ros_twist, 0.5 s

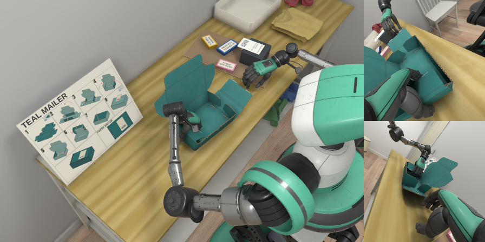R 482 -298 58, 12 35 -93, 34 86 37, 45, tips 15 17 124, 21 76 125, 4 78 125, -12 78 121, -28 80 109. L 493 83 24, -1 19 -98, 1 98 19, 61, tips 15 -8 124, 22 -85 125, 4 -83 125, -13 -80 121, -27 -87 109. Base. Camera -33 614 1149, 43 -40 -81, -67 -74 1

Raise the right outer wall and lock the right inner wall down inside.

right_twist: {linear: {x: -0.001, y: 0.002, z: -0.030}, angular: {x: 0.01, y: -0.01, z: 0.00}}
right_gripper: {position: 0.046}
right_thumb: {thumb_x: 0.000, thumb_y: 0.000, thumb_z: 0.000}
right_index: {index_x: 0.000, index_y: 0.000, index_z: 0.000}
right_middle: {middle_x: 0.000, middle_y: 0.000, middle_z: 0.000}
right_ring: {ring_x: 0.000, ring_y: 0.000, ring_z: 0.000}
right_little: {little_x: 0.000, little_y: 0.000, little_z: 0.000}
left_twist: {linear: {x: 0.000, y: 0.000, z: 0.000}, angular: {x: 0.00, y: 0.00, z: 0.00}}
left_gripper: {position: 0.061}
left_thumb: {thumb_x: 0.000, thumb_y: 0.000, thumb_z: 0.000}
left_index: {index_x: 0.000, index_y: 0.000, index_z: 0.000}
left_middle: {middle_x: 0.000, middle_y: 0.000, middle_z: 0.000}
left_ring: {ring_x: 0.000, ring_y: 0.000, ring_z: 0.000}
left_little: {little_x: 0.000, little_y: 0.000, little_z: 0.000}
cmd_vel: {linear: {x: 0.000, y: 0.000}, angular: {z: 0.000}}
